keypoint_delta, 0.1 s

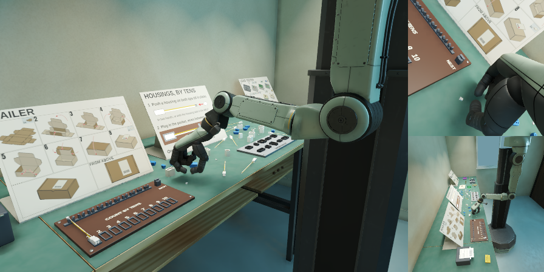R -55 349 815, 0 100 0, -95 0 30, 2, tips 22 41 129, 24 71 131, 8 53 89, -14 48 80. Base. Camera 1157, 0 26 96, 100 2 0

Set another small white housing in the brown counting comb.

R497507492495500502504500499t500500500i500500500m500500500r500500500
